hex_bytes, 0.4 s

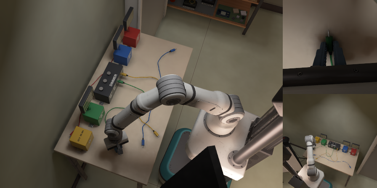R -72 1399 426, 8 99 -15, -91 1 -41, 13. Base. Camera 1416, 3 88 47, 100 -3 0

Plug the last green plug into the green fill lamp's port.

8067F37887E9803892FF5800800800
